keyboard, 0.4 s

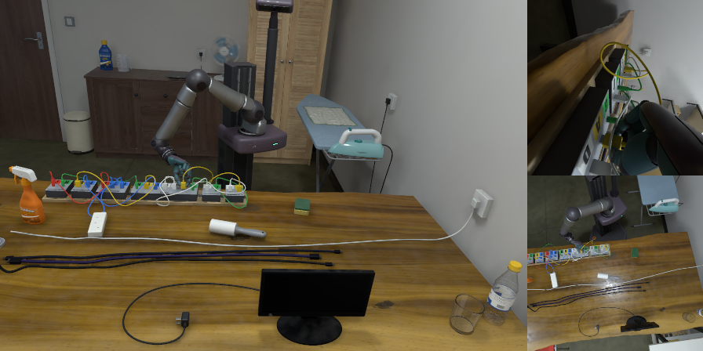R -298 820 1560, 8 56 -82, 100 -8 5, 2, tips 9 39 122, 14 67 127, 7 45 63, -10 43 56, -22 42 51. Base. Camera 1647, 3 43 90, 100 -7 0

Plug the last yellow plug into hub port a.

> d3 f2 x2
